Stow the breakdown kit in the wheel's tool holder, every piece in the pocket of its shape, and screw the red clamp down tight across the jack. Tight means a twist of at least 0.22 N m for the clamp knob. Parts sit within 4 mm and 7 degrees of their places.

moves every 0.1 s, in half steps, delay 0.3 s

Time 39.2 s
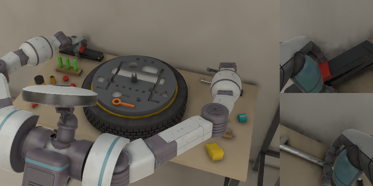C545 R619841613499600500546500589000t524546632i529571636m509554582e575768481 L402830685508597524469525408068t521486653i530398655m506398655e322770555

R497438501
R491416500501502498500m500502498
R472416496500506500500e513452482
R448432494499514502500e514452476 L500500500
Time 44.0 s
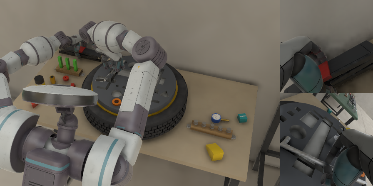C545 R461793588497599488595499468000t524545633i527570636m509556578e507712520 L402830685508597523469525408068t521486653i530398655m506398655e322770555

R500478500
R501482498
hold
R500496500
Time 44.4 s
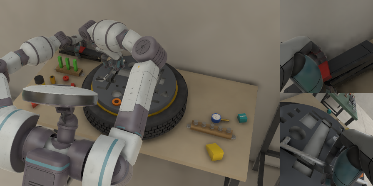C545 R461791589497599488595500468000t524545633i527570636m509556578e507711520 L402830685508597523469525408068t521486653i530398655m506398655e322770555

hold
Rt505517491
hold
R500502500503502499500
R502506501505502498500
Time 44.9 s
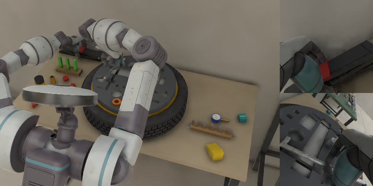C545 R461790589497599488595500468000t524545633i527570636m509556578e507710520 L402830685508597523469525408068t521486653i530398655m506398655e322770555

R503508502508502498500
R503508502508500498500
R501508503508500498500
R501508503505500498500
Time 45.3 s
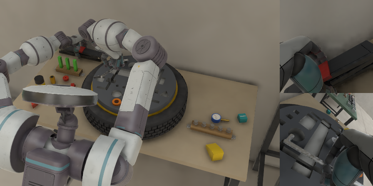C545 R461791589497599490595500467000t526544634i527570635m509556578e507710519 L402830685508597523469525408068t521486653i530398655m506398655e322770555

R502508501
R502510501
R500510500
R498510499
